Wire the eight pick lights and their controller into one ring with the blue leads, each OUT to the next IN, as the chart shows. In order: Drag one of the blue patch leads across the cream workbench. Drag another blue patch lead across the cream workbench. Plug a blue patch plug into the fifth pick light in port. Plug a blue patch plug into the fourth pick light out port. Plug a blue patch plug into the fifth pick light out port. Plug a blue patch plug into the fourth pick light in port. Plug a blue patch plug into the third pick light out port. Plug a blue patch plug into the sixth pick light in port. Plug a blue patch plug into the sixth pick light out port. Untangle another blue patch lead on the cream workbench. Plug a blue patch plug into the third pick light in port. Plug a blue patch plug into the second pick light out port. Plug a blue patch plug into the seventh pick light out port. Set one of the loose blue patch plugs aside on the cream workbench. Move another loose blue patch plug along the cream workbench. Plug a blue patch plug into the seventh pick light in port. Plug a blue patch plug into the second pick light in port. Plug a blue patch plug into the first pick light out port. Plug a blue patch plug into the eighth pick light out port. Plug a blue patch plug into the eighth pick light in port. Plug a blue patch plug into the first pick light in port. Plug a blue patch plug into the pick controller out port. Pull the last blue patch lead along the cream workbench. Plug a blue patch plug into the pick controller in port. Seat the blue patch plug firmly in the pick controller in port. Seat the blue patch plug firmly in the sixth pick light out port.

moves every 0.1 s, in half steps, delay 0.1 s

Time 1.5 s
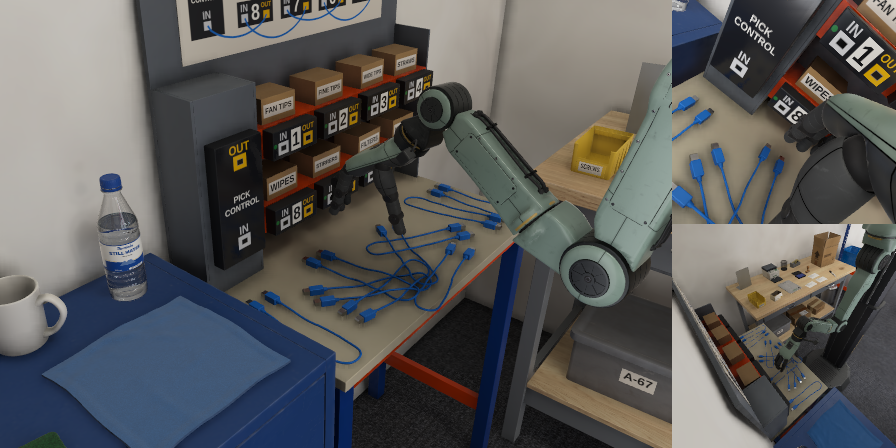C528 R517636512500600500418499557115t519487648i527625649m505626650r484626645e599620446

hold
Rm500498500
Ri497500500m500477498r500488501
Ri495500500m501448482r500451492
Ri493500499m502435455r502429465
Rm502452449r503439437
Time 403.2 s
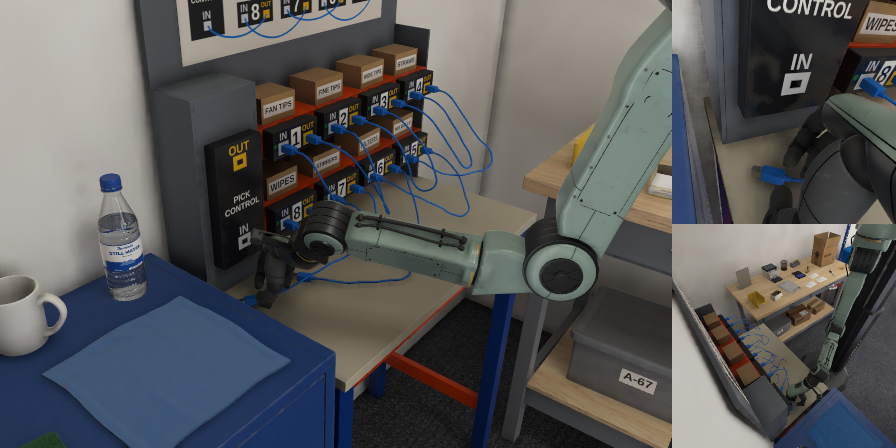C528 R467671495460592493483500599011t522535629i524578631m508553589r486548579e581618450

R491532510
R499524504
R500512500
R500504500
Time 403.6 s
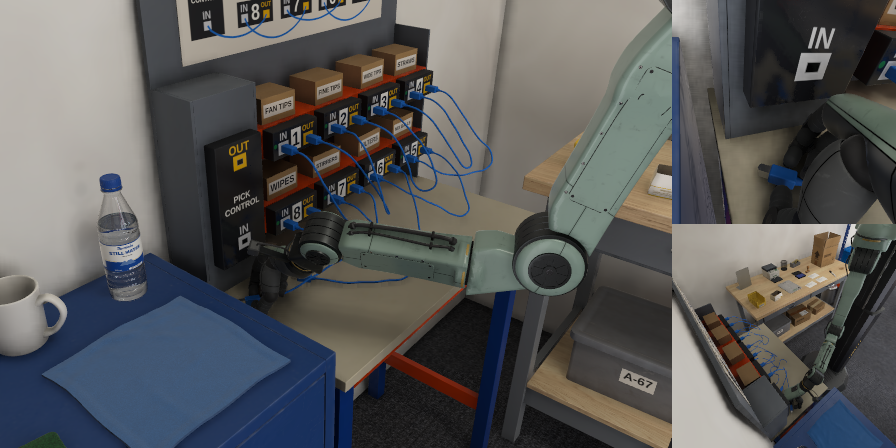C528 R465677497460591492480500598011t522535628i524578631m508553589r486548579e580618450

Rt500499500i499500500
hold
hold
R501504502t500501501i500498500
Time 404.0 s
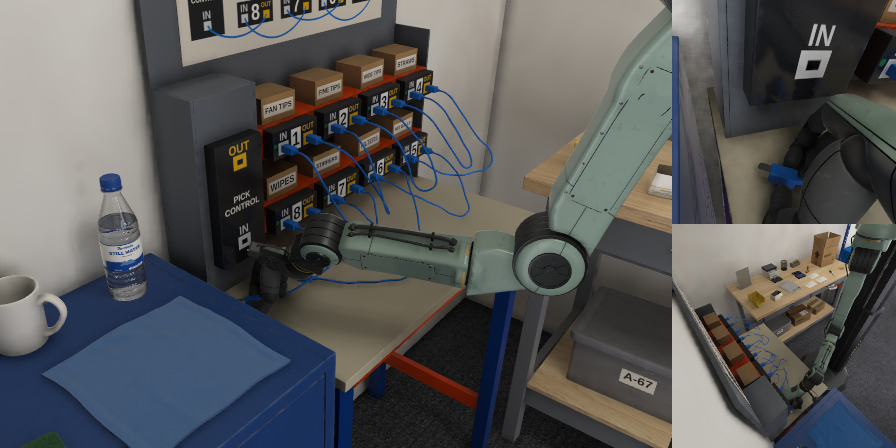C528 R465677497460591492480500598011t522535628i523578630m508553589r486548579e580618450

R503504505t500504500i500495500
R503504505
Ri501495500
Rt500502500i501495500
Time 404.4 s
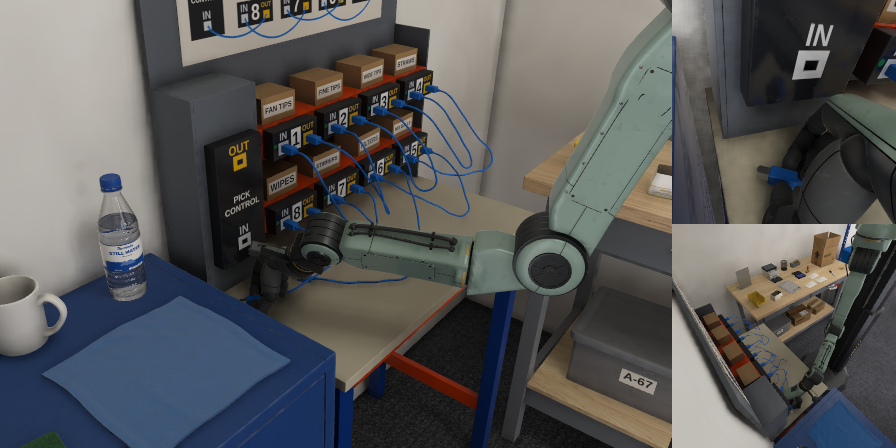C528 R465677498460591492480500598005t523538628i524573630m508553589r486548579e580618451

R502498499
R507478496498500499500t499502500i500495500
R510452492496502501500t500501500i500497499
R509440490485508502500t501509496i502490495m500500497r500500498
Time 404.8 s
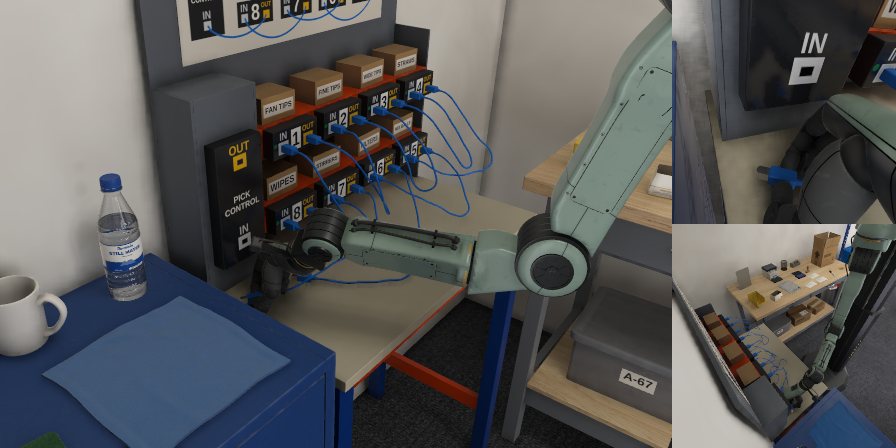C528 R466672497459591491481502598002t522539629i524569631m508553589r486548579e582618450

R507440489472512505500t502517492i503483490m500500496r500500496
R504442491465514505500t502520490i504482489
R504446493465514505500i503482489m500500496r500500496
R504446493465514505500i502481488m500500496r500500497
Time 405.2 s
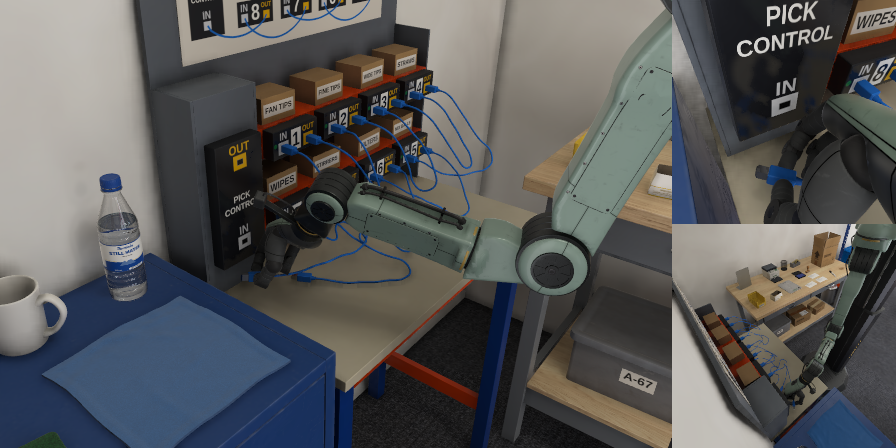C528 R467659494453585475491523597001t522541628i525568631m508553585r486548575e581618452

R506446493465516505500i504481488m500500496r500500497
R506444493465516505500m500500496r500501497
R505442495465514505500
R506442500465514505500m500500496r500501497
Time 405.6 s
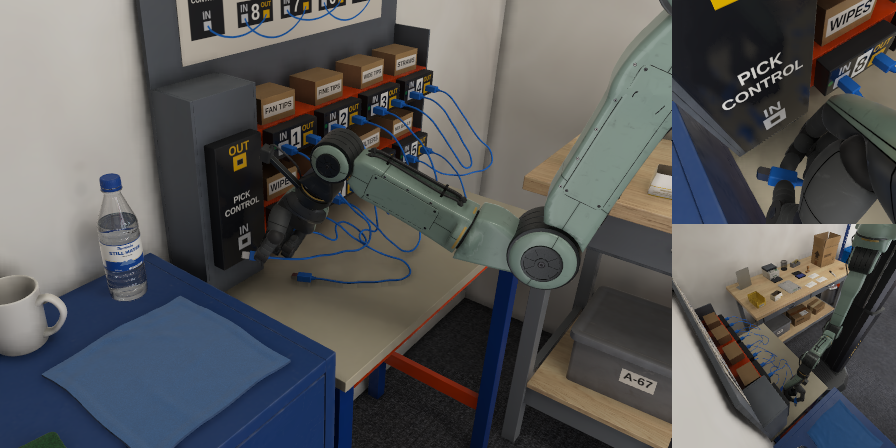C528 R468646492445574461500547588001t521541628i524568631m508553580r486549571e579617455

R507440504465514505500
R507438504465514505500m500501497r500501497
R508440502465514507500
R508440502465514507500
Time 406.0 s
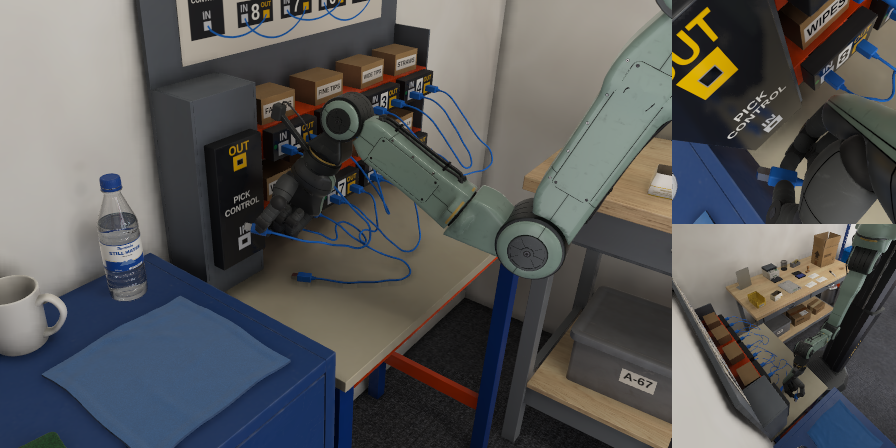C528 R470633492436559450506568573001t521541628i524568631m508554576r486550568e576616459

R507440504465514505500r500501499
R509444504465514505500
R507450504465516505500
R507460506465516507500
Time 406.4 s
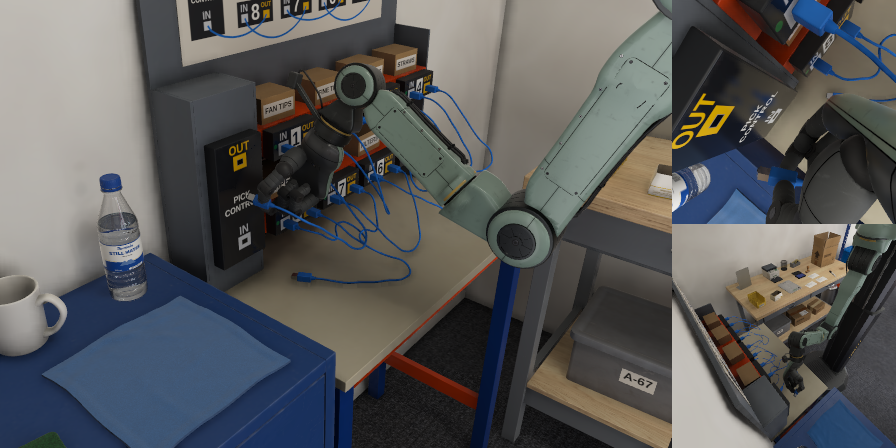C528 R471620492427542445510585552001t521541628i524568631m508554576r486551567e574614464

R506472508465514507500
R506478508465514505500
R504480507467514506500
R504482507467514508500
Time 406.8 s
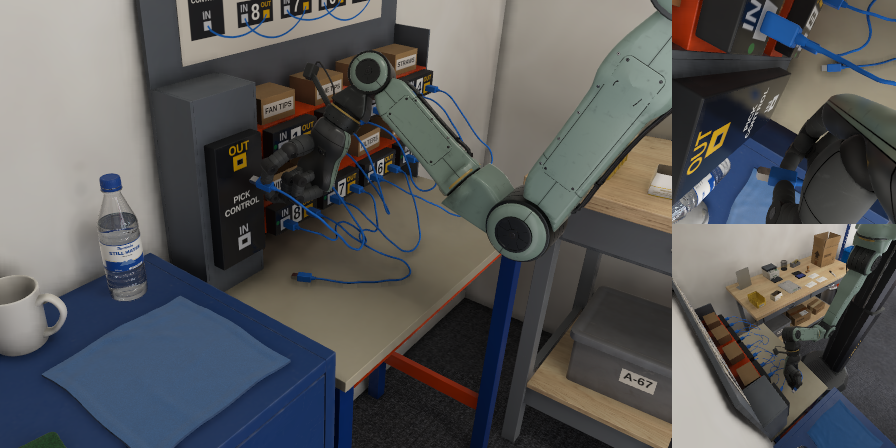C528 R472614494419524446510596527001t521541628i524568631m508554576r486551567e576614467

R506484508467514508500
R504484509467514506500
R499486512467514506500
R482494520478510505500
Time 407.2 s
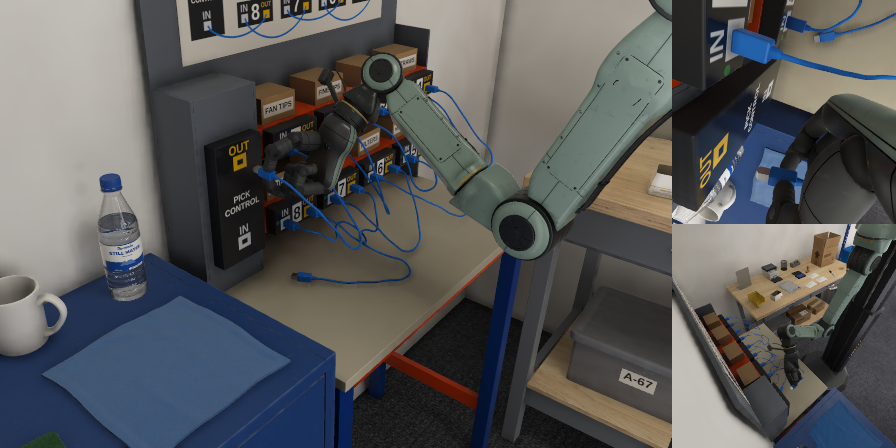C528 R472609496413506452506600501001t521541628i524568631m508554576r486551567e578614468

R468502527489504503500
R475504518
R492502506
hold
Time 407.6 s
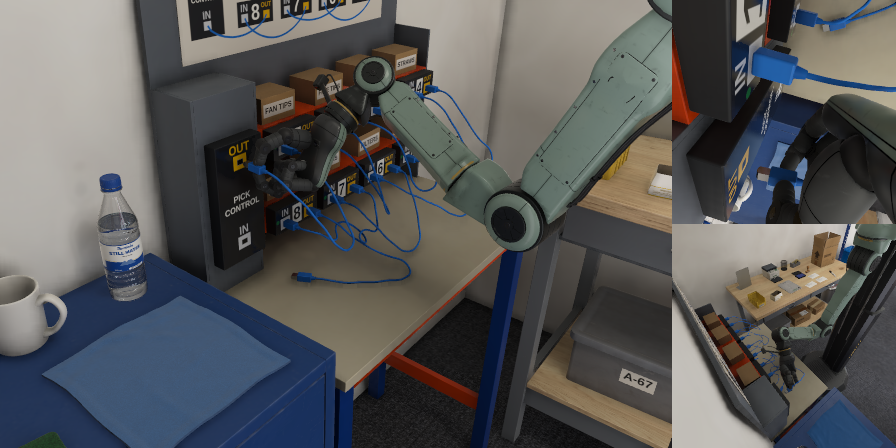C528 R467610500412502453505600495001t521541628i524568631m508554576r486551567e576613471

hold
hold
hold
R498502501
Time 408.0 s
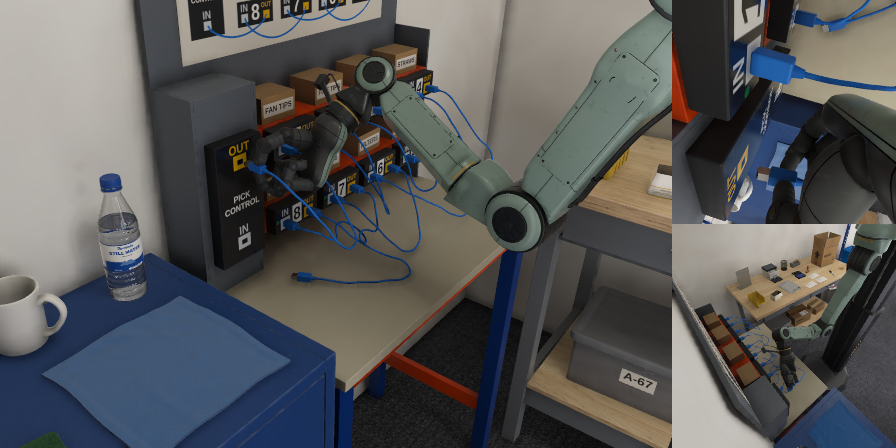C528 R468609500412502453505600496001t521541628i524568631m508554576r486551567e576613471

hold
hold
R497498503501502496500
R494498509500502492500
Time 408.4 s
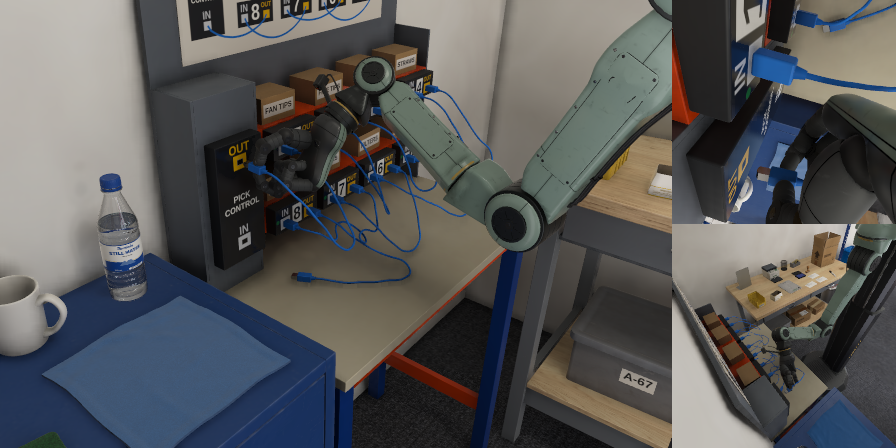C528 R467610501411503454506600496001t521541628i524568631m508554576r486551567e575612472

R494500509500502492500
R494500509500502492500
R492500508500502494500
R490498508501502496500
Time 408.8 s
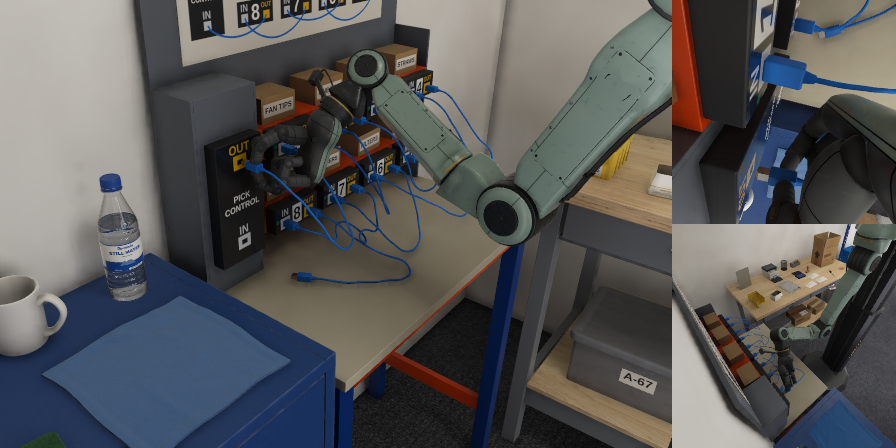C528 R465610503411508455511599496001t521541628i524568631m508554576r486551567e572611474

R490498508501500498500
R492500508
hold
hold
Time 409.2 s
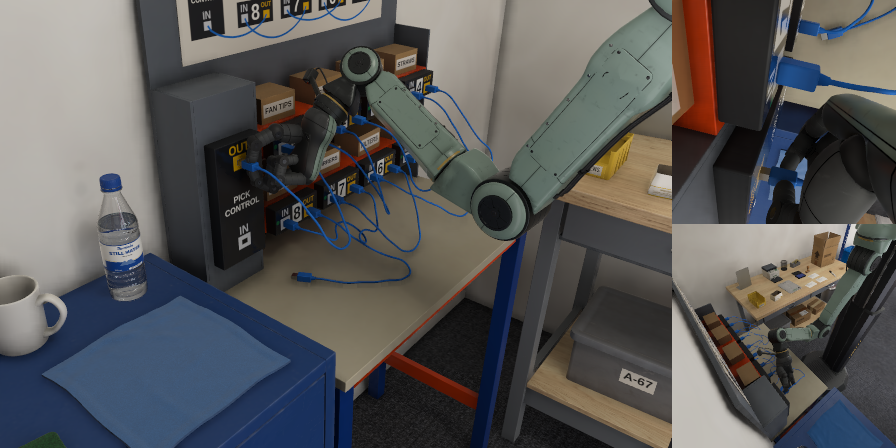C528 R464610504411509455512599496001t521541628i524568631m508554576r486551567e571610475

hold
hold
R492498506499502502500
R487496511497504503500
R486496515
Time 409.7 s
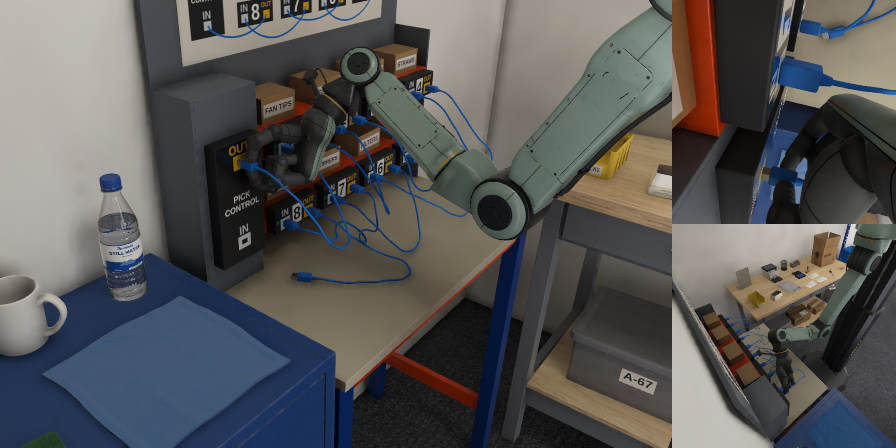C528 R463610504411508456512599494001t521541628i524569631m508554576r486551567e570609475

R485496517499504504500
R483496518497504503500
R481496518497504503500
hold
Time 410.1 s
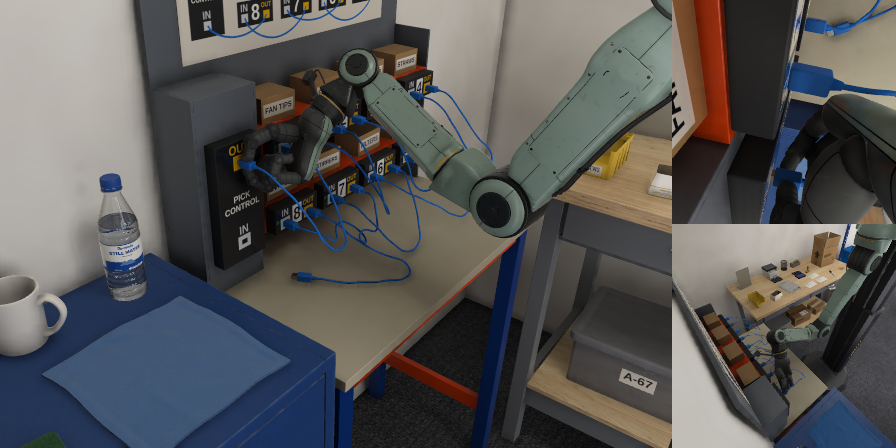C528 R461610506410506458510599492001t518542628i524569632m508554576r486551567e570609476

R489494511
hold
hold
hold
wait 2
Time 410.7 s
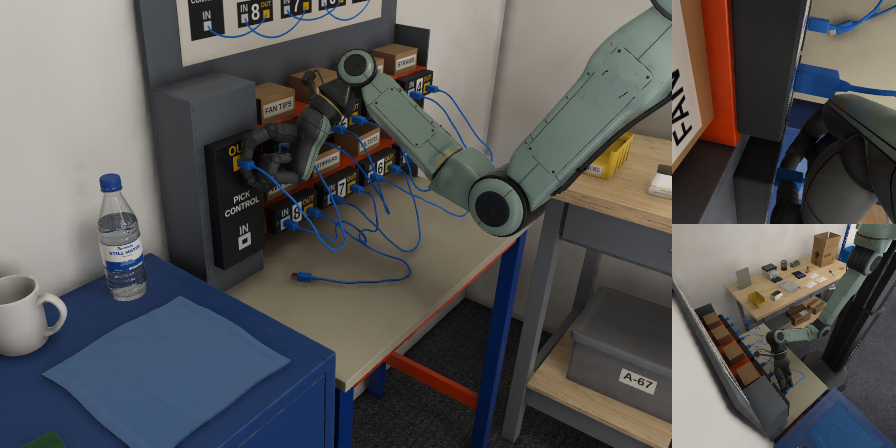C528 R461610506409505458510599492001t518542627i524569632m508554576r486551567e570609476

R497496505t506516492i504481488m500500501r500500501
R501496502t505506498i502493494m500499506r500498505
R501496502t504495500i499506498m500499510r500498509
R505494503t503491502i498511499m500501509r500500508
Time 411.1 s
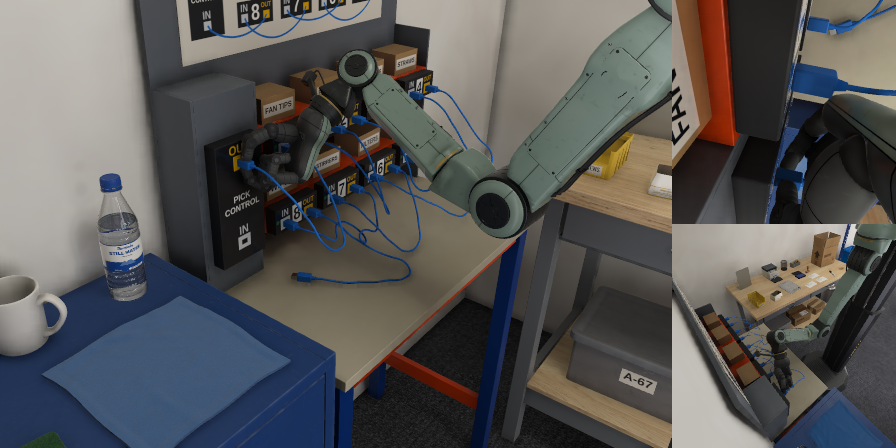C528 R461610506409505458509599492001t520541627i525570631m508553581r486549572e570609476

R525486507t502489502i498512499m500500507r500499507
R544480505501498502500t501493501i499508500m500500503r500499505
R549474503511498505500t501498500i500502500m500499503
R543468501522496510500t500501500
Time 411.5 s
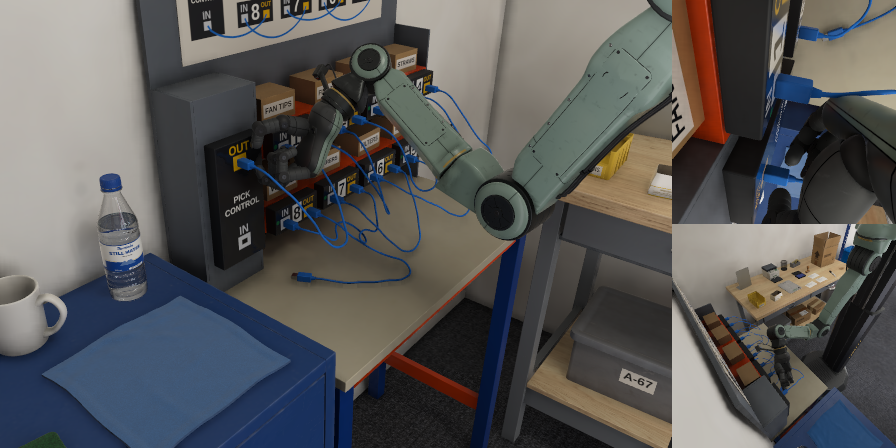C528 R469605507409505458508600496016t523532629i523582630m508553588r486548580e574611475

R532466498527494513500i500498500
R525468498531494514500i500499500
R521470497533494515500
R521472497532494513500
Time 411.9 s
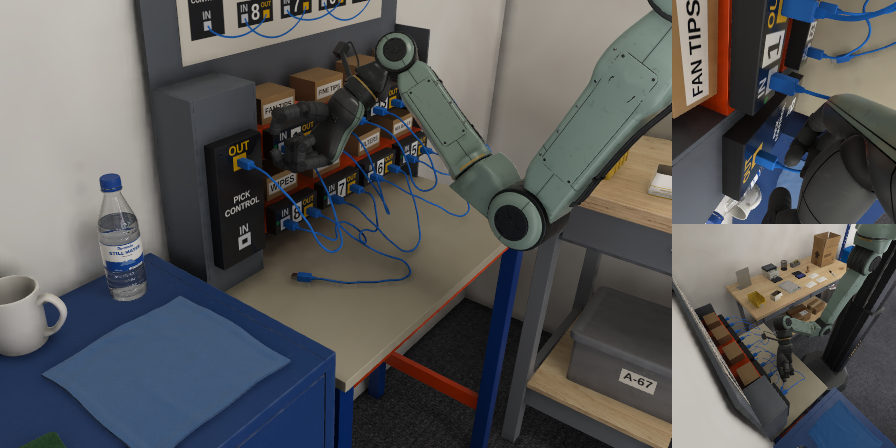C528 R475598507411506455497598520014t522533629i523580630m508553589r486548580e578613471

R526478495532494511500
R531486492533494507500
R539506485533494500500
R544522481533494494500
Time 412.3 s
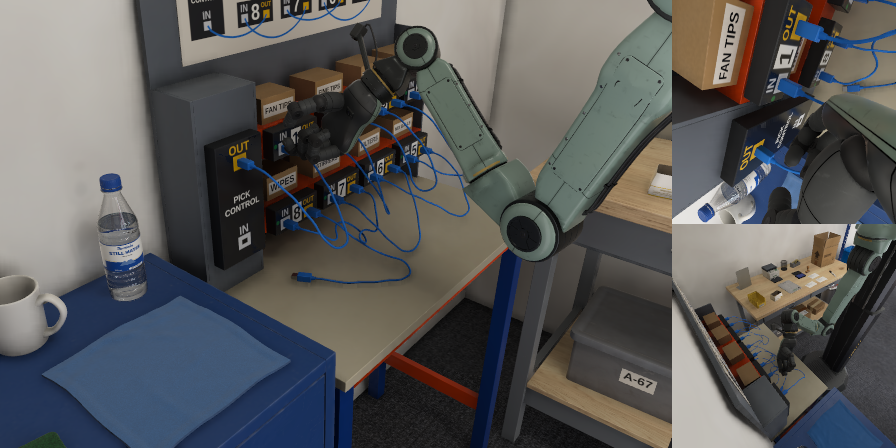C528 R482596505413515454492589544014t522533629i523580630m508553589r486548580e583616466

R547530479534494490500
R547532477534494488500
R547532477534494488500
R547532477532494490500
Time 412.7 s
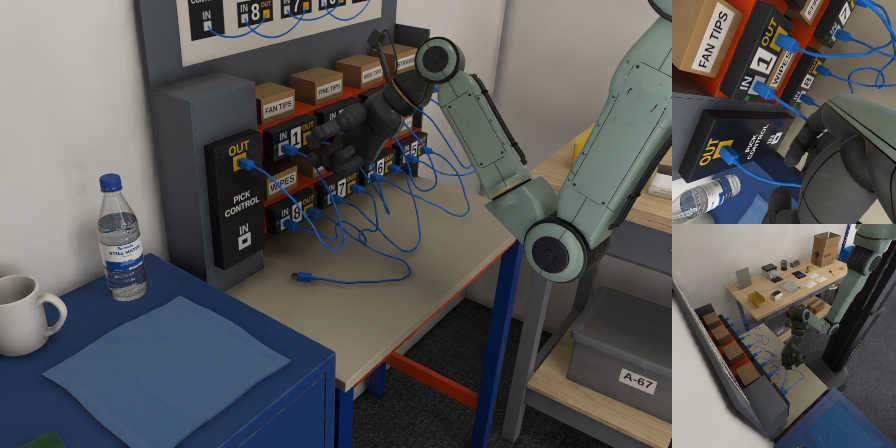C528 R493604500417534457497575566014t522533629i523580630m508553589r486548580e592619457

R547532477532494490500
R547534477534496490500
R547534477534494490500
R546536481532494488500
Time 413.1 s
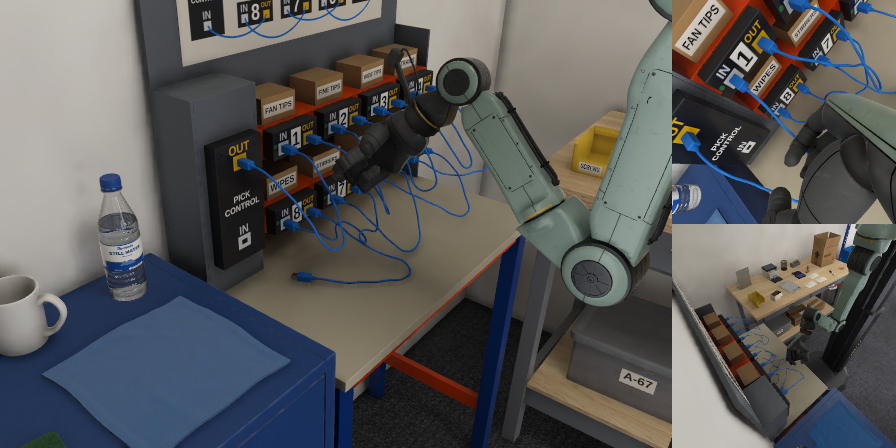C528 R504612495422551464499556583014t522533629i523580630m508553589r486548580e604621445

R543540493531494485500
R538548506529492483500
R529556524526490480500
R523562537523490477500
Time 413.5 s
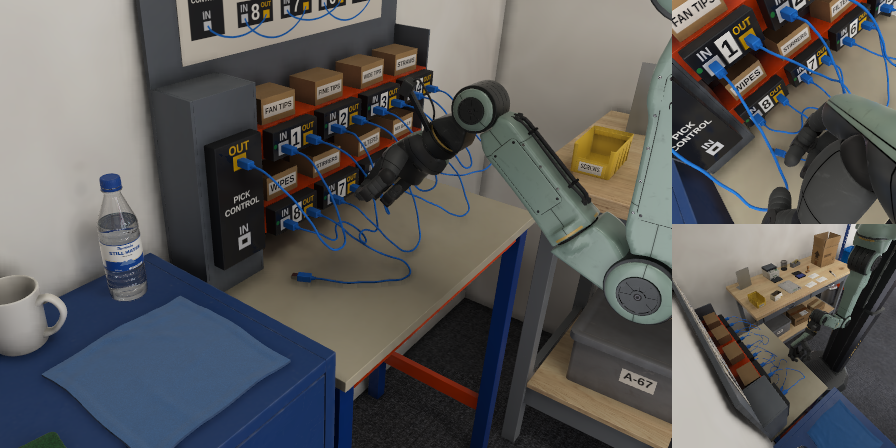C528 R513623497432568473499536593014t522533629i523580630m508553589r486548580e613621438

R521562545523490475500
R519564546523490475500
R514568547523490477500
R511574544522490479500
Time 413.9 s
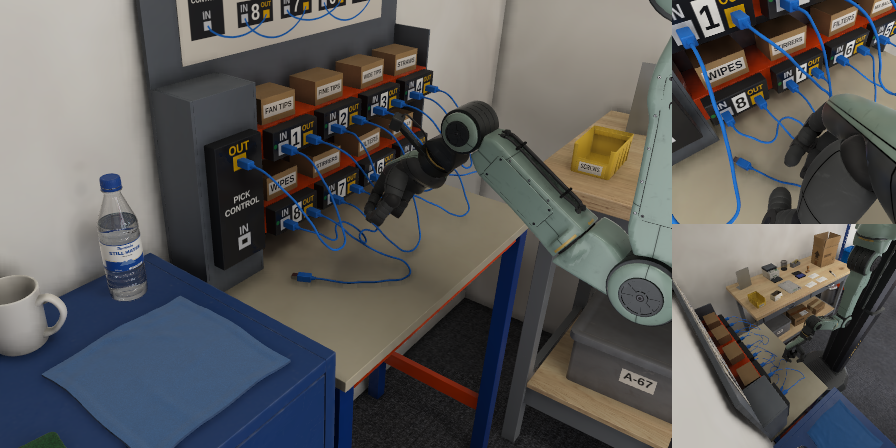C528 R518638507449583480496520598014t522533629i523580630m508553589r486548580e613621438

R499580535521492483500
R487584526520494489500
R479582517516494494500
R476580512515494498500
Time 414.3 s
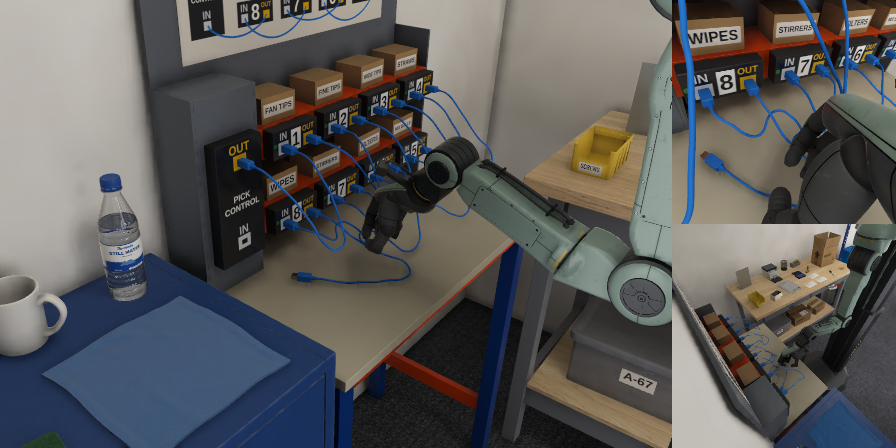C528 R517657514458590489491507599014t522533629i523580630m508553589r486548580e613621438

R477568508513496499500
R482552506509498498500
R491528504506498500500
hold
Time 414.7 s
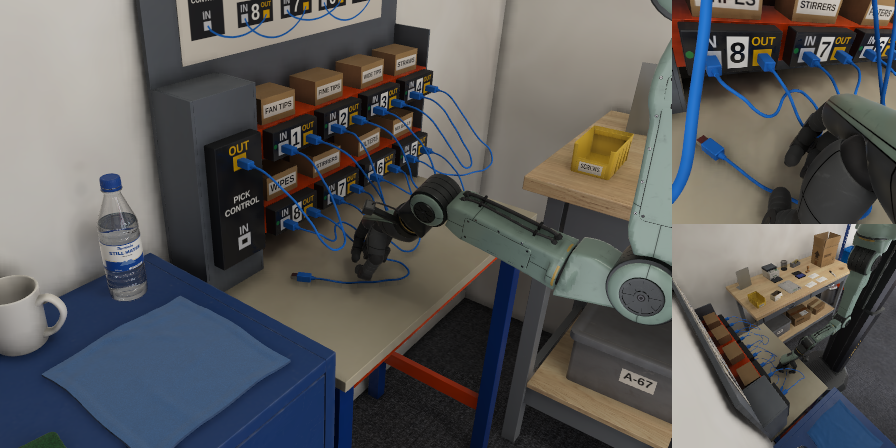C528 R513668516460592495487500599014t522533629i523580630m508553589r486548580e613621438

R500500500
hold
hold
hold
R486514498499502504500t500503499i500497500
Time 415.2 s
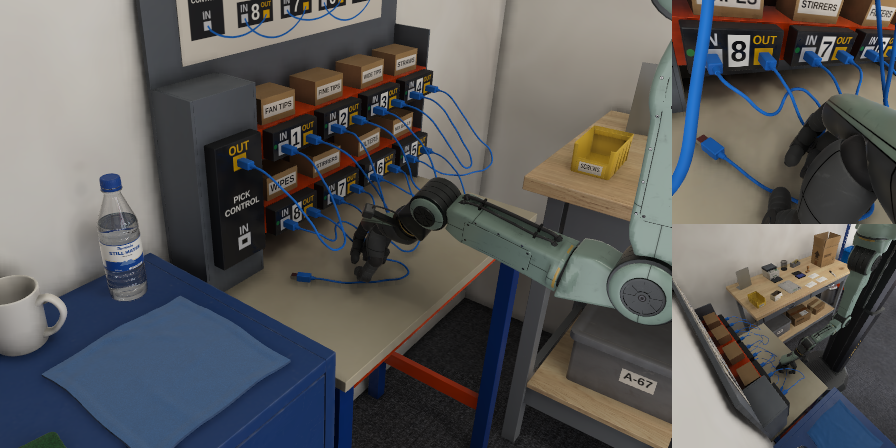C528 R513668516460591495488500599014t522533629i523580630m508553589r486548580e613621438

R476526498498504506500t500504499i501495500
R478532498t500504500
R482532499499502504500t500499500i500499500
R490528499t501505498i501494498m500500498r500500497
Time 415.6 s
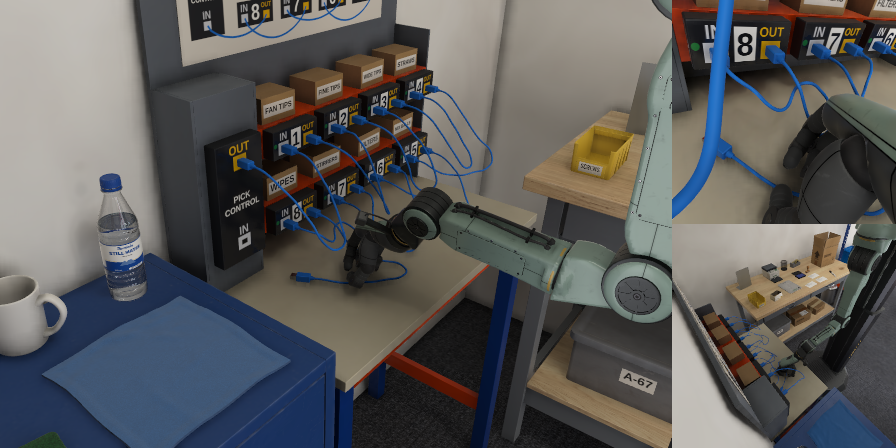C528 R508674515457590495489500599008t522536629i524576630m508553589r486548580e611621440

R498522499t500499500i500499500m499500500r500500499
R500512500t500501499i500498499
Rt500503499i501496499m500500497r500500497
Ri500497499
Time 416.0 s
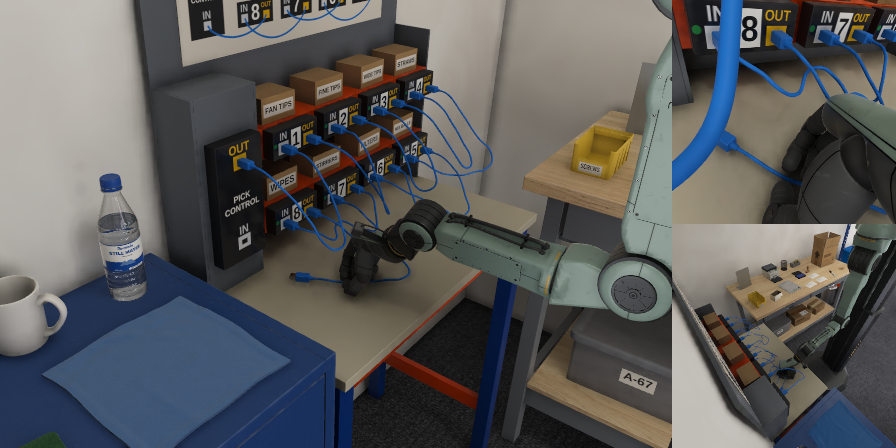C528 R507677515456590495490500599005t523538627i524573629m508552589r486548579e610621440

Rt500503500m500500496
Rt500503500i500497500m500500496r500500497
Rt500508497i501492497m500500496r500500497
Rt501515494i503486494m500500496r500500497
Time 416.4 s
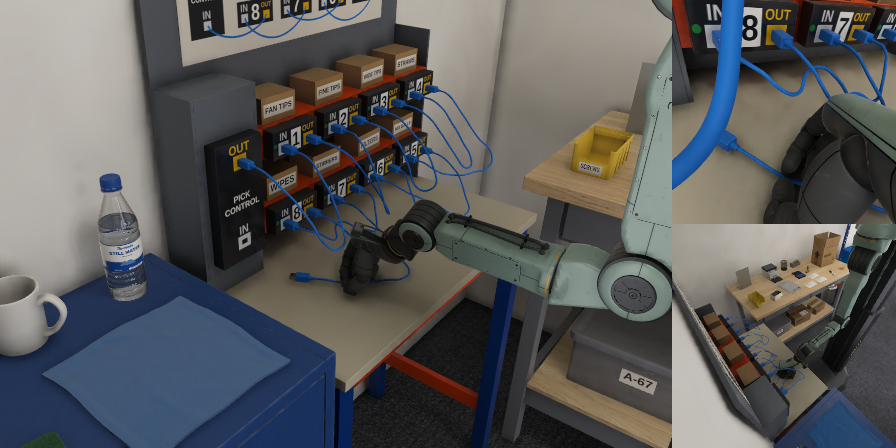C528 R507678515456590495490500599000t524542626i525569628m508553583r486549574e610621440

Rt501515493i503486493m500500496r500501497
Rt501513495i502488494m500500496r500501497
Rt501514494i501487493r500501497
Ri503486493m500501497r500501497
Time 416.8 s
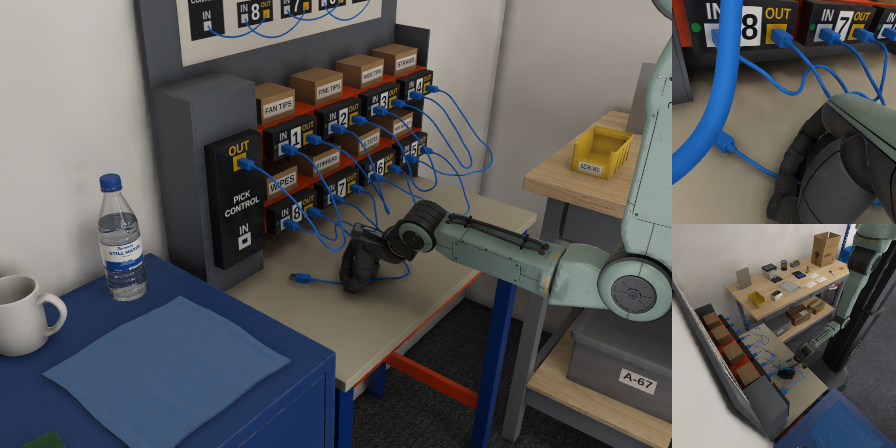C528 R507678515456590495490500599000t523547626i525564628m508553578r486550571e610621440

Rt502515492i503485492r500501498
Rt502516492r500502498
Ri503484490
Rt502517491
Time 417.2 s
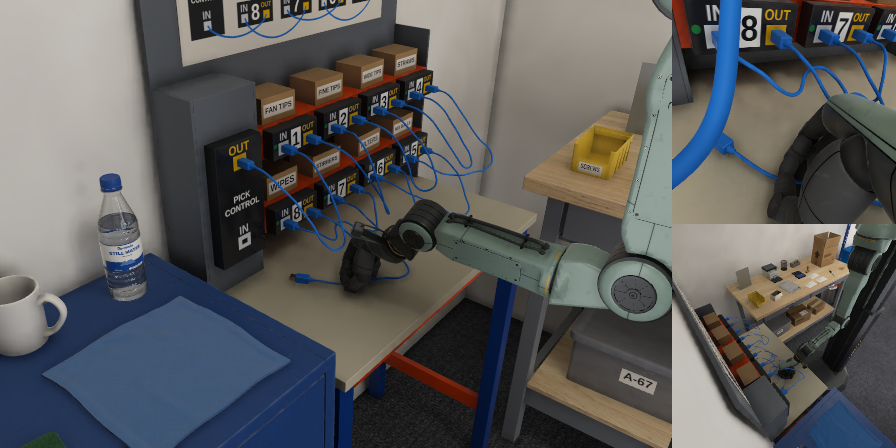C528 R508677515456590495490500599000t523548627i526563629m508554576r486552567e610621440

hold
R502504499501500498500t502517490
R511492489501504496500i503483489
R521482475500510492500t502517490
R525482467499514489500t502518490
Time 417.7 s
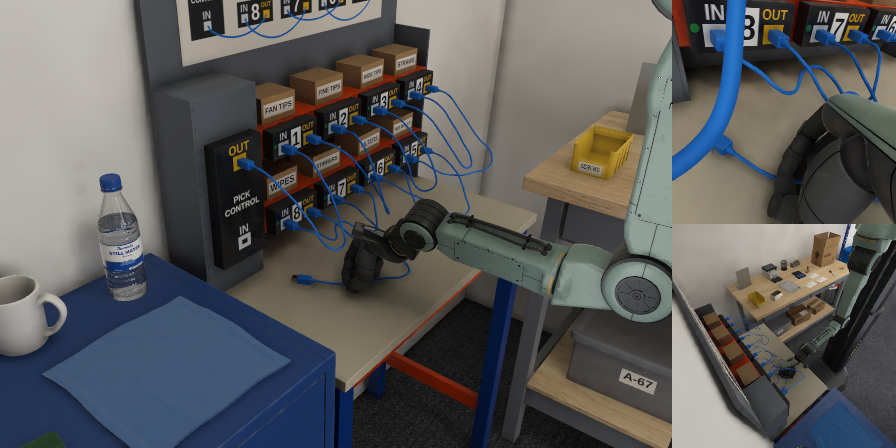C528 R510676513459591497493500600000t523548628i525563630m508554576r486552567e613621439

R530492466499518487500
R530496466500518485500i504483488
R530498466498518483500t503519489i504482488
R530500466498520483500t503519488
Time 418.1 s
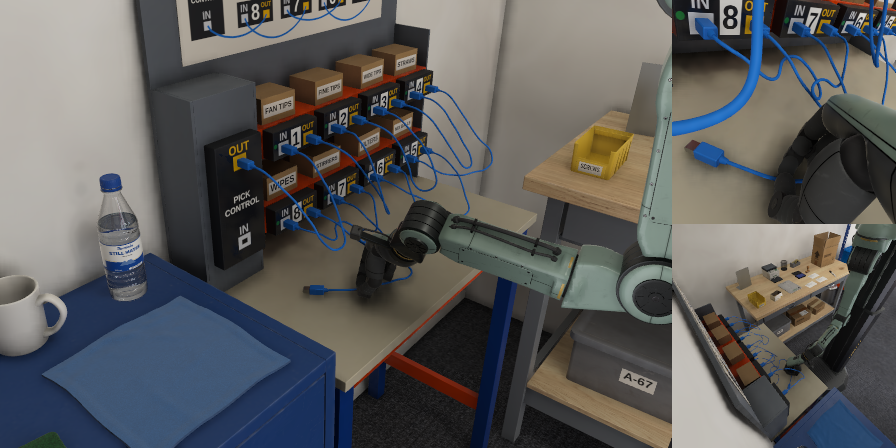C528 R517674506468595502507501600000t523548629i525563631m508554576r486552567e616621439

R528504466500518485500
R525510469499514487500i504481487
R521516476498510491500
R512512487
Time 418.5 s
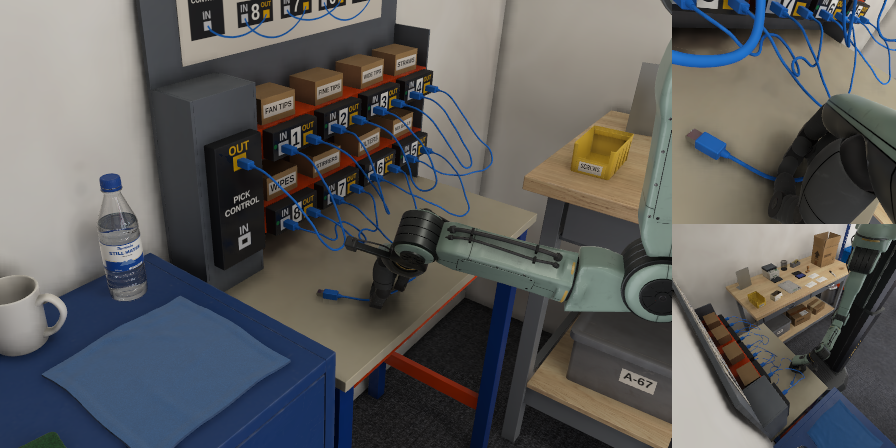C528 R523677499477597505519500598000t523548629i525562631m508554576r486552567e616621440

Rt502516490i503485489m500501499
R502504499499500498500t501513493i502488492r500500499
Rt502514492i503486491
Rt502516490i503484489
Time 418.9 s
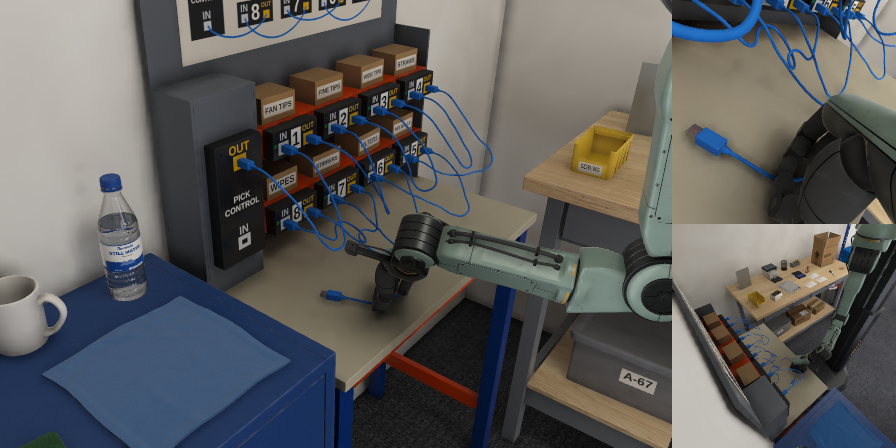C528 R524677499478597504519500598000t523548629i526562631m508555575r486552567e616621440

Rt502518489i503483488r500500501
Rt503520487i505481486
Ri504481486
R500500500
